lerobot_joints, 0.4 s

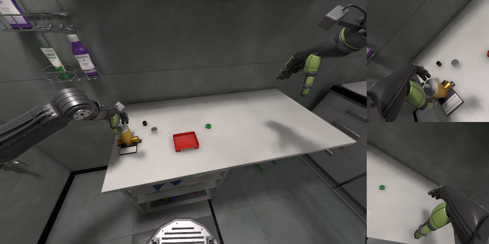R joints 101 66 -59 98 -99 98 -151, 474 -364 307, 0 0 -100, 100 0 0, 96, tips 15 -12 123, 21 106 124, 4 106 125, -13 107 122, -28 104 102. L joints 68 63 -57 121 59 -84 52, 475 256 112, 0 0 -100, -100 2 0, 57, tips 15 -10 125, 24 -83 126, 6 -82 125, -10 -40 66, -21 -39 59. Torso joints 303. Camera 104 -2 492, 72 -1 -69, -2 -100 0
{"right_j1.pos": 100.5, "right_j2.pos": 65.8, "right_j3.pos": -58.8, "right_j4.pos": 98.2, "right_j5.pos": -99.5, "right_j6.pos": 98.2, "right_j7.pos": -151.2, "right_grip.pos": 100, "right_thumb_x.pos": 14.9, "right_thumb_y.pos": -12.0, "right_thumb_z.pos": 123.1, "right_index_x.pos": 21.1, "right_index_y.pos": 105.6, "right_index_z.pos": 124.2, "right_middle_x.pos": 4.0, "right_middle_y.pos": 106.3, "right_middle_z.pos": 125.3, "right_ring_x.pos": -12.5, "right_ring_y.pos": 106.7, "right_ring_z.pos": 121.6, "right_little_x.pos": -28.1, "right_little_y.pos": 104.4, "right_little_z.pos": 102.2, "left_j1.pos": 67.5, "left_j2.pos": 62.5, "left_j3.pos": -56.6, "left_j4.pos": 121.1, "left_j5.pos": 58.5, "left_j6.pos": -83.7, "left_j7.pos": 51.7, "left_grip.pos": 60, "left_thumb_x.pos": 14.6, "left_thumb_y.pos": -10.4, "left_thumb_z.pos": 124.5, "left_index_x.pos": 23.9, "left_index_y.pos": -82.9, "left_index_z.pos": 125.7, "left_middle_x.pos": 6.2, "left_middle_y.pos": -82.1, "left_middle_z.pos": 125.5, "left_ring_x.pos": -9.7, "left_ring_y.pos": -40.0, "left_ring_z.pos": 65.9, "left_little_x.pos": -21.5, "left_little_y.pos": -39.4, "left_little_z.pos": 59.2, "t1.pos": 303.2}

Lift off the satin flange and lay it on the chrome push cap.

{"right_j1.pos": 100.5, "right_j2.pos": 65.9, "right_j3.pos": -58.8, "right_j4.pos": 98.3, "right_j5.pos": -99.5, "right_j6.pos": 98.2, "right_j7.pos": -151.1, "right_grip.pos": 100, "right_thumb_x.pos": 14.9, "right_thumb_y.pos": -12.0, "right_thumb_z.pos": 123.1, "right_index_x.pos": 21.1, "right_index_y.pos": 105.6, "right_index_z.pos": 124.3, "right_middle_x.pos": 3.9, "right_middle_y.pos": 106.3, "right_middle_z.pos": 125.3, "right_ring_x.pos": -12.6, "right_ring_y.pos": 106.7, "right_ring_z.pos": 121.6, "right_little_x.pos": -28.2, "right_little_y.pos": 104.3, "right_little_z.pos": 102.2, "left_j1.pos": 67.2, "left_j2.pos": 62.7, "left_j3.pos": -56.6, "left_j4.pos": 121.2, "left_j5.pos": 58.4, "left_j6.pos": -83.4, "left_j7.pos": 51.6, "left_grip.pos": 28, "left_thumb_x.pos": 15.1, "left_thumb_y.pos": -20.3, "left_thumb_z.pos": 124.5, "left_index_x.pos": 23.9, "left_index_y.pos": -72.2, "left_index_z.pos": 125.7, "left_middle_x.pos": 6.2, "left_middle_y.pos": -72.4, "left_middle_z.pos": 125.5, "left_ring_x.pos": -9.8, "left_ring_y.pos": -40.3, "left_ring_z.pos": 65.5, "left_little_x.pos": -21.3, "left_little_y.pos": -39.4, "left_little_z.pos": 59.2, "t1.pos": 303.2}
